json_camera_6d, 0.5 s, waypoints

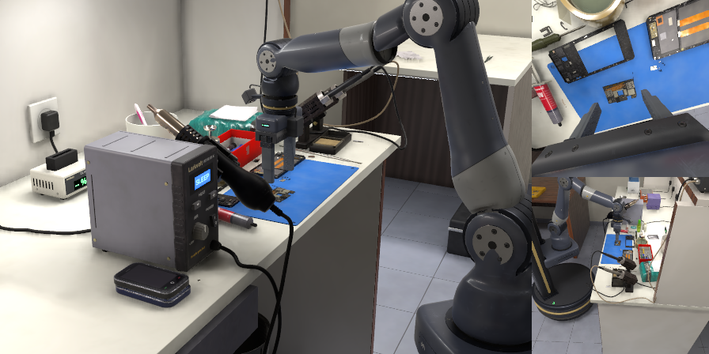R 26 -13 1446, 0 94 34, 48 -30 83, 75. Camera 1314, 0 -94 -35
{"arm": {"position": [0.026, -0.013, 1.446], "rotation": [-0.879, -0.164, 0.448, 0.477, -0.299, 0.826], "gripper": 0.075}}

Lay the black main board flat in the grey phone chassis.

{"arm": {"position": [0.021, 0.027, 1.461], "rotation": [-0.873, -0.174, 0.456, 0.489, -0.302, 0.819], "gripper": 0.075}}
